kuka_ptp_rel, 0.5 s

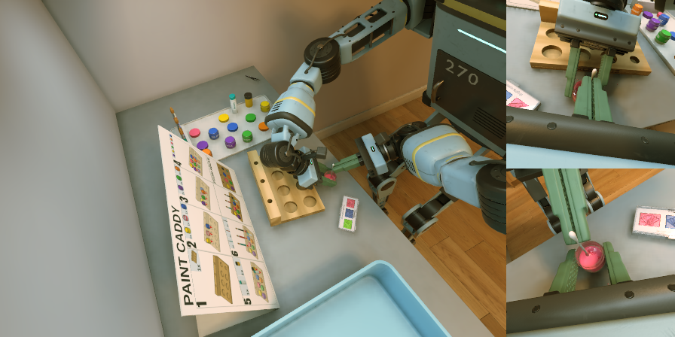R joints 97 10 -94 49 -57 98 -121, 468 -55 20, -71 27 -65, 36 93 -1, 35. L joints 110 4 -126 117 3 -87 -60, 451 -53 58, 84 -31 -44, -35 -94 0, 1. Torso joints 411. Base. Camera 818 270 683, -19 -56 -80, -90 43 -8

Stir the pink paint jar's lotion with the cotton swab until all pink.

R: PTP_REL {A1 0.00, A2 0.19, A3 0.02, A4 0.26, A5 0.01, A6 -0.07, A7 0.03}
R: GRIP(31.2)
L: PTP_REL {A1 0.04, A2 2.00, A3 -0.64, A4 2.04, A5 -1.31, A6 -0.42, A7 0.00}
L: GRIP(0.0)
